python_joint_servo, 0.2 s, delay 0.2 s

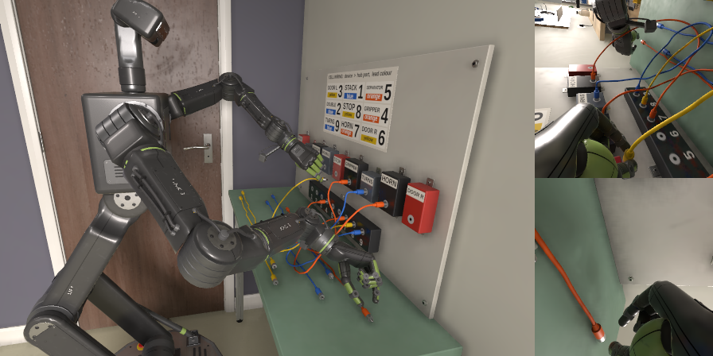R joints 38 47 -58 94 -4 -79 37, 542 -399 44, 5 -70 -71, 100 -3 9, 11, tips 15 28 124, 15 65 125, 6 43 75, -10 40 66, -22 39 59. L joints 112 23 -130 98 33 -13 25, 584 6 210, 71 -1 -70, 1 100 -1, 2, tips 15 -34 124, 16 -58 126, 7 -45 63, -10 -42 56, -22 -42 51. Torso joints 446. Base. Camera 176 -890 497, 23 93 -29, 97 -24 2
right.servo_j([0.667, 0.817, -1.010, 1.639, -0.063, -1.383, 0.651])
right.gripper.move(0.011)
right.move_thumb(0.015, 0.028, 0.124)
right.move_index(0.015, 0.065, 0.125)
right.move_middle(0.006, 0.043, 0.075)
right.move_ring(-0.010, 0.040, 0.066)
right.move_little(-0.022, 0.039, 0.059)
left.servo_j([1.960, 0.405, -2.263, 1.714, 0.581, -0.225, 0.432])
left.gripper.move(0.002)
left.move_thumb(0.015, -0.034, 0.124)
left.move_index(0.016, -0.058, 0.126)
left.move_middle(0.007, -0.045, 0.063)
left.move_ring(-0.010, -0.042, 0.056)
left.move_little(-0.022, -0.042, 0.051)
torso.move(0.446)
base.move(0.000, 0.000, 0.000)

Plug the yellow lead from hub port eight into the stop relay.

right.move_index(0.015, 0.066, 0.125)
right.move_little(-0.021, 0.039, 0.059)
left.servo_j([2.045, 0.364, -2.333, 1.671, 0.661, -0.152, 0.438])
left.gripper.move(0.000)
left.move_thumb(0.016, -0.048, 0.120)
left.move_index(0.018, -0.044, 0.121)
left.move_ring(-0.010, -0.043, 0.056)
left.move_little(-0.022, -0.041, 0.052)
